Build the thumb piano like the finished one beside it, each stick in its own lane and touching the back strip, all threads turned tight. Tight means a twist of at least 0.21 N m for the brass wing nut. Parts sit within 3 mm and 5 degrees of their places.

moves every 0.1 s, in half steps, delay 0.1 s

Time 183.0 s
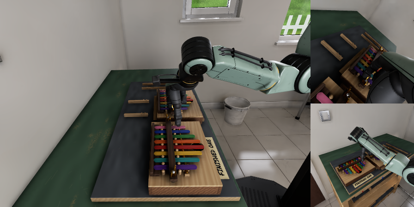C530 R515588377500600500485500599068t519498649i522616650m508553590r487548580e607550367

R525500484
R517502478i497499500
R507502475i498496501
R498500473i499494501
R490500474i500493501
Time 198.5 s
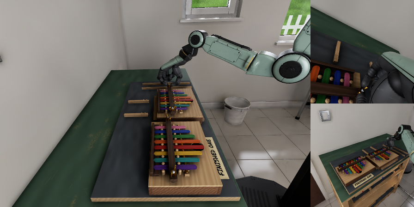C530 R514593445500600499413500549005t522539629i524574631m508553590r487549580e612551387

R501500498500556500500
R501500498500558500500t501501499
R501500498501558498500
R500500497501558498500
R500500497500558500500i500498499
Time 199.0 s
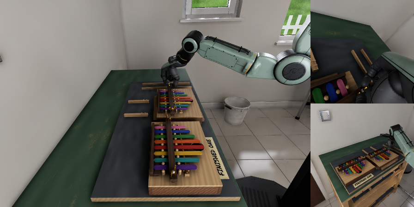C530 R514593444500600500451500587006t522538629i524574631m508553590r487549580e610551383

R500500497500558500500
R500500497500558500500t502502500
R500500497501556498500
R501500498500550497500
R501500498498544499500t503503499
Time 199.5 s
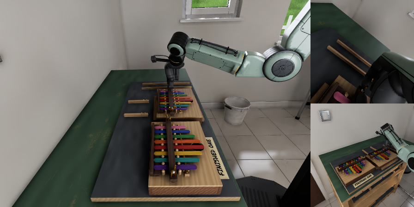C530 R514593444500600500507500600006t521538629i524574631m508553590r487549580e597547385

R501500498500542500500
R500500497500542500500t504504499
R500500497498540499500
R501500498498538499500t505504499i500498498
R501500498500536500500
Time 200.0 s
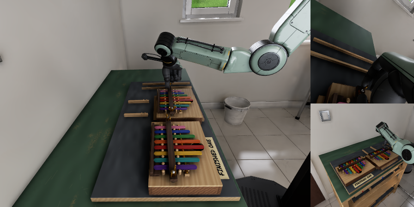C530 R514593443500600500544500590006t520538629i524574630m508553590r487549580e587542387

R501500498501530498500
Rt503502499i500498499
Rt503504499i500496499m500500498r500500498
Rt503507498i501493498m500499496r500500496
Rt503508497i501492497
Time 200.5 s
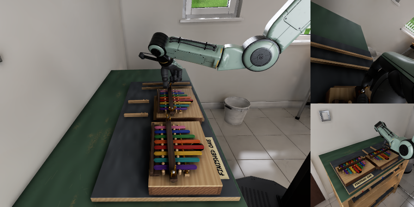C530 R514593443500600500554500584006t519538628i524574630m508552588r487549578e583540388

R501500498500496500500i501493497m500500496r500500496
R501500498499480502500t504507497i501494497m500500496r500500497
R503498500499468502500t503505498i500495498m500500496r500500497
R503498500500462500500t503504499m500500496r500501497
R502494501500464500500i500496499m500500496r500501497
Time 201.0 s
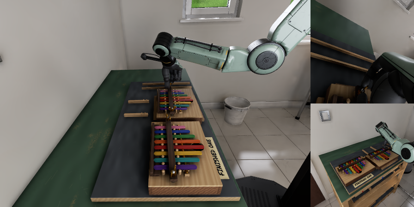C530 R515593443501600500535500594004t522540628i524573630m508552581r487549572e589543387

R500486500502470501500t500502499i500497499m500500496r500501497
R499468494502472501500i500498499m500501498r500501498
R500444484500468500500t499500500i500499499m500501501r500501500
R499434476500460500500t500499500i500500499m500500503r500500502
R498446468500450500500t501498502i500501500m500500508r500499507
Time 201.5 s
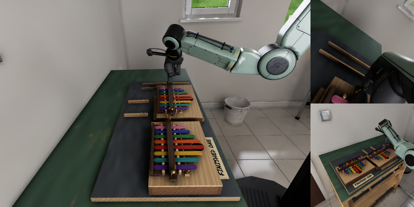C530 R514584441500600500508500600002t522541627i524573631m508553579r487550570e595546385

R500464462500442500500t501498501m500500507
R500476462499440502500m500500507r500499507
R500482462499440502500
R500488462500440500500
R497492462500440500500m500500501
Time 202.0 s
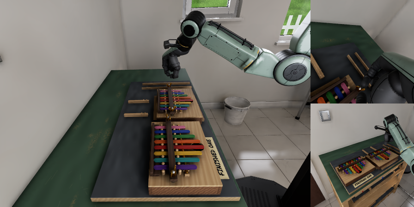C530 R514576430501600500449500586004t522539629i524573631m508552589r487549579e609551380

R497494462499440502500
R500498462499440502500
R500500462499440502500
R498502460498440499500
R497502462498440499500
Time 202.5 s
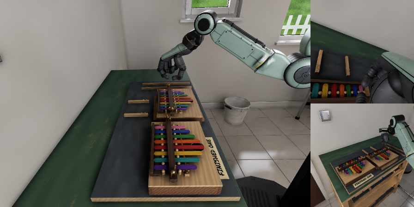C530 R514575419500600501410500544005t522539629i524573631m508552589r487549579e616552379

R497506462497440500500
R500508462497440500500
R500508462498438499500
R499508463498438499500
R497510462497440500500
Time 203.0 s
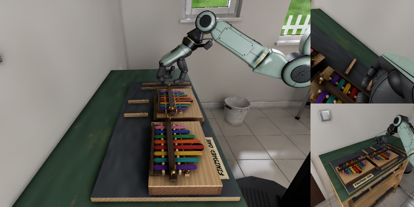C530 R514576409500600501400500492005t522539629i524573631m508552589r487549579e615552381

R498512460497440500500
R498514460498440499500
R497514462498440499500
R499516463498440499500
R499516463498440499500
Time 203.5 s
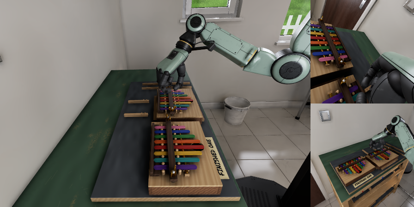C530 R513580397499600501425500434005t522539629i524573631m508552589r487549579e606550385

R498518460498440499500
R498522460498440499500
R499522466498446499500
R498522473500460500500
R500518484500474500500
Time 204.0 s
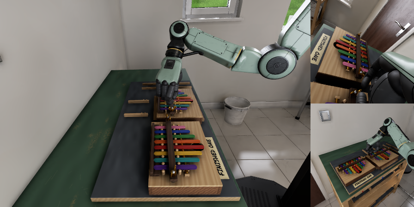C530 R513585388500600500464500407005t522539629i524573631m508552589r487549579e597547387

hold
R500502500
hold
R500500500
R500506500
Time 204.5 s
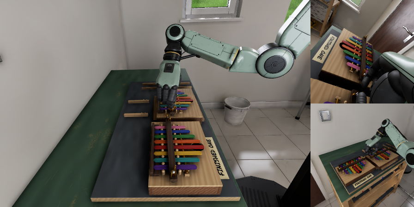C530 R513587387500600500472500404005t522539629i524573631m508552589r487549579e595546387

R497518500
R497528500
R497528500501500498500
R500520500501510498500
R500508500500528500500
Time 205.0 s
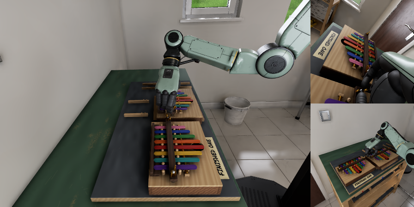C530 R512593387501600500471501404005t522539629i524573631m508552589r487549579e595546387

R502502501499544502500
R502498501500552503500
R503500502502556501500
R502500501500556500500
R502500501500556500500
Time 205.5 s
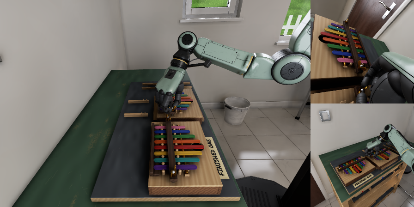C530 R513593388501600500431500427005t522539629i524574631m508552589r487549579e607550383

R502500501502556501500
R503500500502556501500
R503500500500556500500
R502500501500556500500i500500499
R503500500502556501500
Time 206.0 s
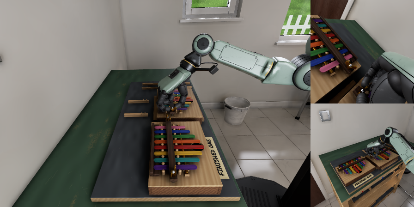C530 R513593388501600500404501473005t522539629i524574631m508552589r487549579e620553377

R501500498502556501500
R501500498500556500500
R503500500500556500500t502501500
R501500498502558501500i500499500
R501500498502554501500
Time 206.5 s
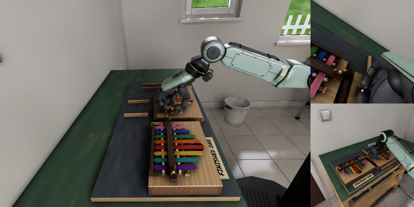C530 R514593388500600500405500532006t520538629i524574630m508552589r487549579e627553373

R501500498500548500500t502503499i500498499m500500499r500500499
R501500498500544500500t503505498i501496498m500500496r500500496
R500500500500540500500
R500500500500538500500i500496498m500500496r500500496
R501500498500540500500t504505498i500496498m500500496r500500497
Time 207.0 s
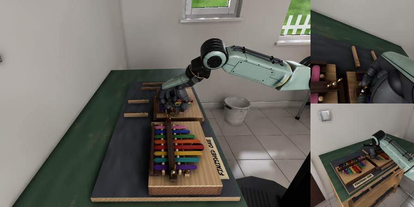C530 R514593388500600500423500564005t519539628i525574630m508552585r487549576e625553373

R503500500500540500500m500500496r500500497
R503498500501536498500m500500496r500500497
R501498498501528498500m500500496r500501497
hold
Rm500501497r500501497
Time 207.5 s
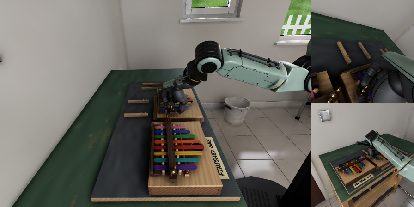C530 R514593387500600500445500584005t517539628i525574630m508552579r487550571e618553372

hold
R502498501500504500500
Rm500501499r499502499
hold
R502500501500494500500r500501500
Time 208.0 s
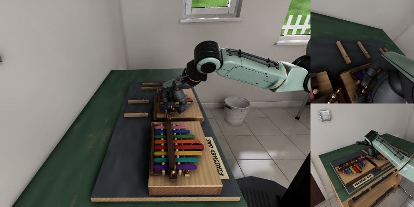C530 R514593387500600500445500584006t517539628i525574630m508554576r486552568e618553372

R503500502500480500500t505502499i499499499m500499505r500498504
R503498502500470500500t505498500i499502500m500500508r500499506
R502498501500464500500t504497501i499503501m500499511r500497509
R502494501499466502500t503497501i499503501m499499509r500498508
R502486501499472502500t502497501
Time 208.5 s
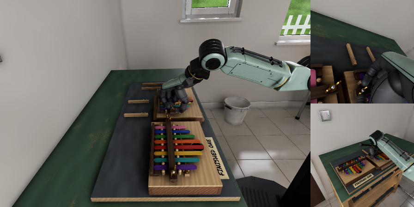C530 R514593388501600500426500567009t522537628i524576630m508553586r486549576e623553373

R504468501500482500500t500499500m500500502
R512440504498494499500
R530422511497508498500
R559422522495522496500
R587444532492532494500
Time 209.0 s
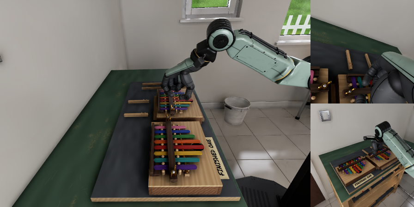C530 R521577390501600498424502565011t522535629i523578631m508552590r486548579e626553373

R605480538489536491500
R605512538490536490500
R595532532493534489500
R572542525495528491500
R546540516498518493500
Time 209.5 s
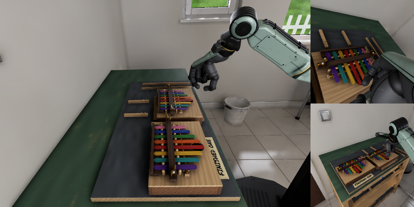C530 R545578398505599489446512583011t522535629i523578631m508553590r486548579e639553372

R524530509498508496500
R509514502500504497500
R502504501
hold
hold
